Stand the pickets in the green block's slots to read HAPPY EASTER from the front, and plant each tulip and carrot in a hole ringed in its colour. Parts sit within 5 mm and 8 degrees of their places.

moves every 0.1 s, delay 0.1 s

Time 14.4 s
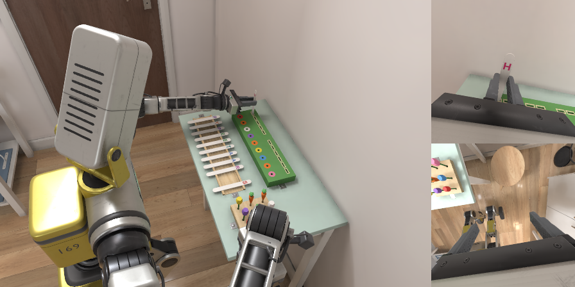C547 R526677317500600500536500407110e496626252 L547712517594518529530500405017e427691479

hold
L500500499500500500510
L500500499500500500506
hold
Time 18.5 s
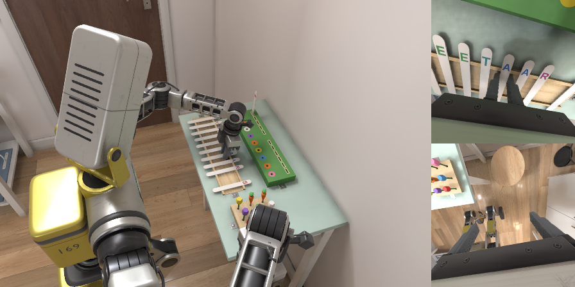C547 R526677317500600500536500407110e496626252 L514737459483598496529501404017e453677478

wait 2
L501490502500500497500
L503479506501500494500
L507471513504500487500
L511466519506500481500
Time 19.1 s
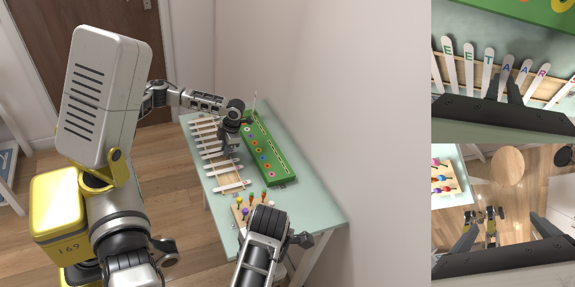C547 R526677317500600500536500407110e496626252 L514732461487599496529500404017e451675479

L514466525507500478500
L516468530507500476500e470486511
L517472534507500476500
L518475536507500476500
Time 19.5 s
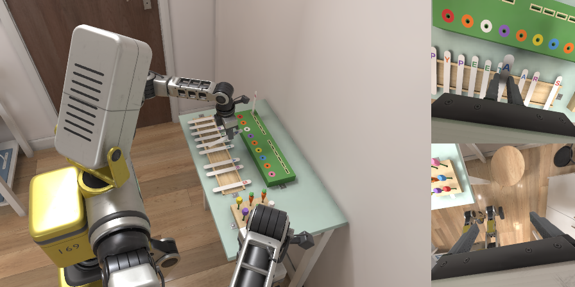C547 R526676317500600500536500407110e496626252 L520718471520598506529500404017e439669485

L521479537508500475500
L522481537508500475500
L523484535507499475500
L524487532507499475500
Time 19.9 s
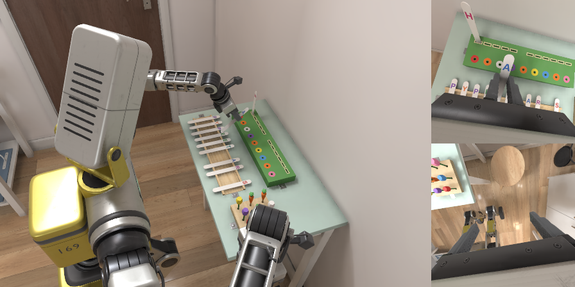C547 R526677317500600500536500407110e496626252 L529707487554583517529500404017e428667487

L525489528508500475500
L525491525508500475500
L525495522508500476500
L524498518507500476500
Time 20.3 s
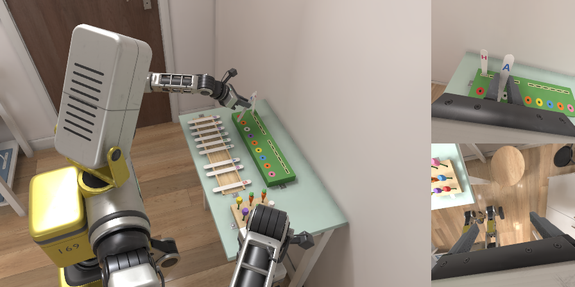C547 R526677317500600500536500407110e496626252 L540702500580554525530500405017e423670487

L521503514506500479500
L516508512505500483500
L510511509503500488500
L504511507502499493500
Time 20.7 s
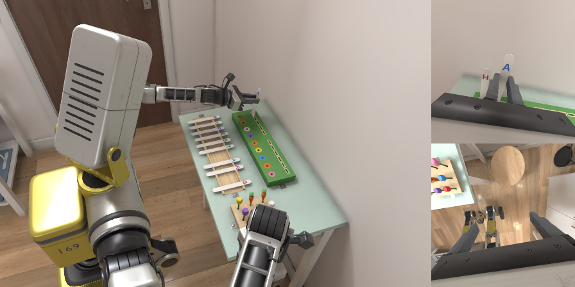C547 R526677317500600500536500407110e496626252 L549703508593522528529499404017e427685482

L501507504
hold
hold
hold
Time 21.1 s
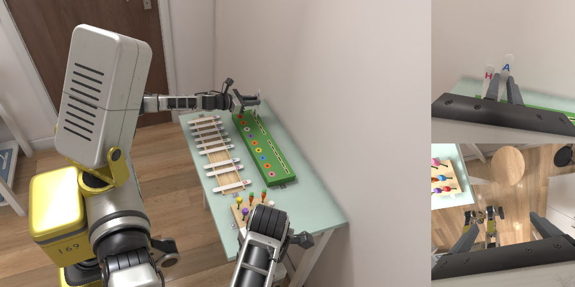C547 R526677317500600500536500407110e496626252 L550706509594518529530499405017e427689480

L500501500
L499503501
L499505501
L500505500
L500506500
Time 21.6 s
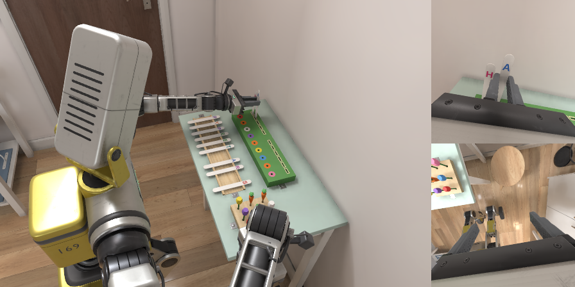C547 R526677317500600500536500407110e496626252 L550707509594518529530499405017e427690480

L500508500
L501508500
L500505500
L500506500
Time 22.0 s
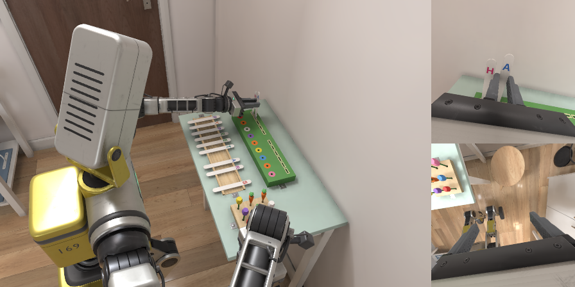C547 R526677317500600500536500407110e496626252 L550709509594518530530500405017e427692479

L500506500
L500505500
L500505500
L500504500
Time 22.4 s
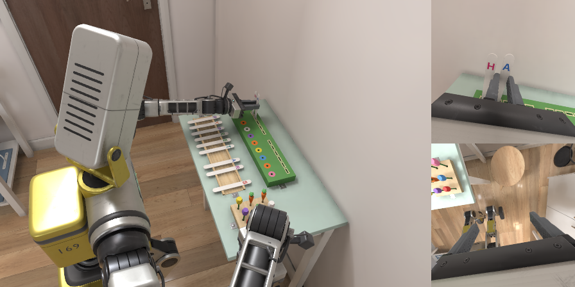C547 R526677317500600500536500407110e496626252 L550712509594518529530500405017e428693478

L500503500
hold
hold
hold
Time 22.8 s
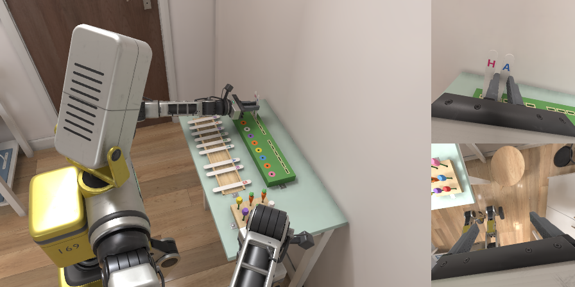C547 R526677317500600500536500407110e496626252 L550713509594518529530499405017e428694478

L500500500500501500510
L500500500500501500506
L500500500
hold
L495500498499500502500
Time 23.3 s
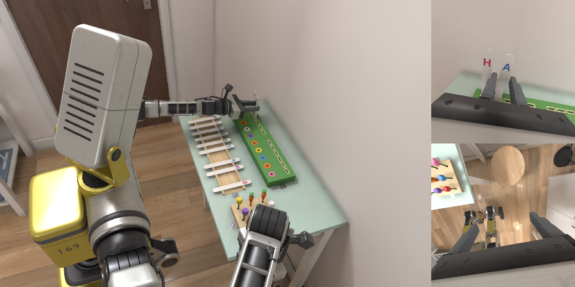C547 R526677317500600500536500407110e496626252 L550713509594518529529500404027e428694478

L484499495498500506500
L476499492497500511500
L472502491495500517500
L471504493493500522500
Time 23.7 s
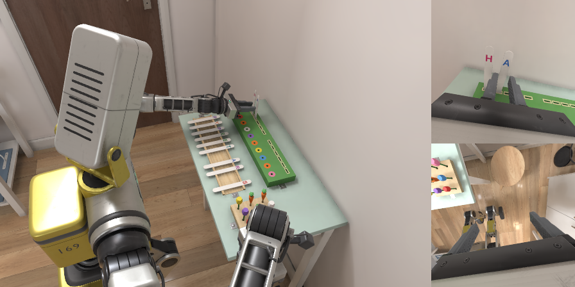C547 R526676317500600500536500407110e496626252 L542713507591530528529500404023e420680484

L472506494493499524500
L474506493493500525500
L476506492492501525500
L477505493492501524500
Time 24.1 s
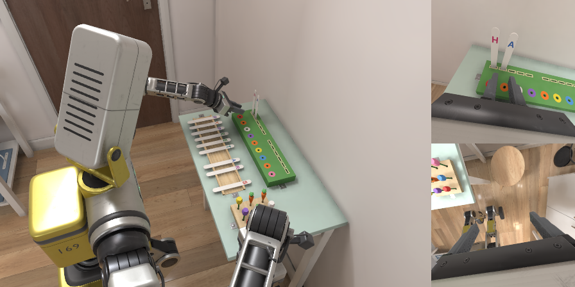C547 R526677317500600500536500407110e496626252 L531715504577559525530500405023e418669487

L477506493492500524500
L478506493492500524500
L478505493492500524500
L477506493493500524500
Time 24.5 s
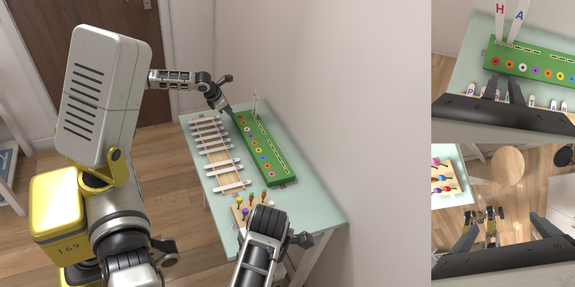C547 R526677317500600500536500407110e496626252 L521717501550585515530500404023e422666487

L477507493493500523500
L477509493493500523500
L477511494493500524500
L479513495493500522500
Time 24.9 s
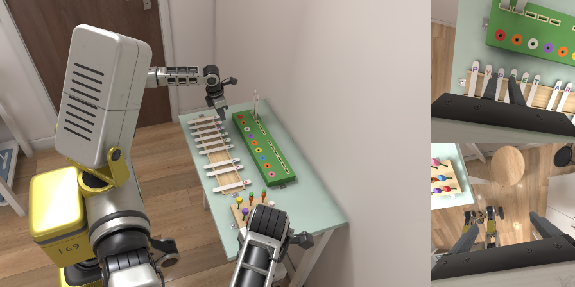C547 R526676317500600500536500407110e496626252 L511721498517598505529500404023e430666487

L483514495494500518500
L487514496496500514500e517500497
L492513498498500510500e514501497
L496508499499499506500
